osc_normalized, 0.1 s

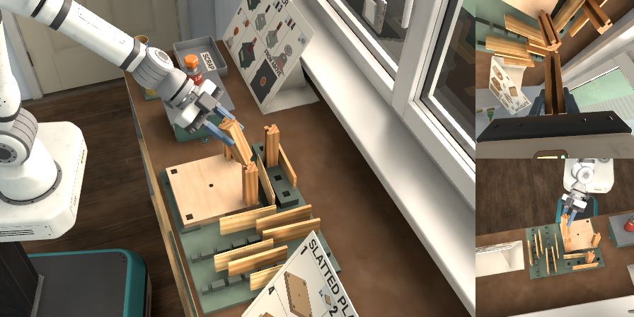R 582 -81 297, 73 -32 -61, 54 81 22, 32. Camera 553 -933 1138, 3 68 -73, 100 -6 -2

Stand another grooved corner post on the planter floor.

[-0.096, -0.023, -0.034, 0.014, -0.002, -0.132, 0.63]
